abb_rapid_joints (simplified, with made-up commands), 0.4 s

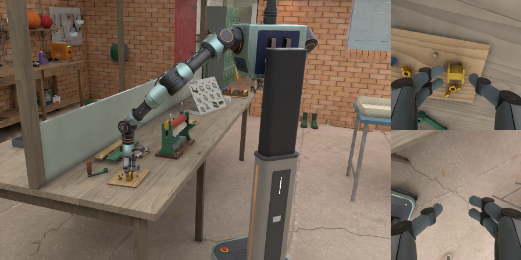R joints 40 4 70 -10 -102 56, 636 -319 320, 13 -22 -97, 47 -84 26, 42, tips 0 -30 145, 12 29 146, -12 28 146. L joints -31 55 51 84 -45 -74, 133 684 59, -1 0 -100, -89 46 1, 40, tips 0 29 145, 12 -28 147, -12 -28 147. Torso joints 942. Base. Camera -1476 989 800, 88 -36 -31, -37 -93 3
T_ROB_R: MoveAbsJ [39.9,3.9,70.4,-9.8,-102.0,55.7], v10, fine, tool0;
T_ROB_R: g_MoveTo 41.8;
T_ROB_R: Set_thumb [0.0,-30.1,145.2];
T_ROB_R: Set_index [11.5,29.1,146.1];
T_ROB_R: Set_middle [-11.5,28.5,146.3];
T_ROB_L: MoveAbsJ [-30.7,55.1,51.2,84.5,-45.1,-73.5], v10, fine, tool0;
T_ROB_L: g_MoveTo 40.4;
T_ROB_L: Set_thumb [0.0,29.5,145.4];
T_ROB_L: Set_index [11.5,-28.0,146.9];
T_ROB_L: Set_middle [-11.5,-28.1,146.9];
Set_torso [942.3];
Set_base [0.0,0.0,0.0];

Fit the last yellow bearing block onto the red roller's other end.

T_ROB_R: g_MoveTo 42.2;
T_ROB_R: Set_thumb [0.0,-30.4,145.3];
T_ROB_R: Set_index [11.5,29.5,146.2];
T_ROB_R: Set_middle [-11.5,28.7,146.1];
T_ROB_L: MoveAbsJ [-27.4,53.0,47.8,82.4,-45.5,-75.5], v40, fine, tool0;
T_ROB_L: g_MoveTo 40.2;
T_ROB_L: Set_thumb [0.0,29.2,145.4];
T_ROB_L: Set_index [11.5,-28.1,146.9];
Set_base [0.0,-0.2,0.0];
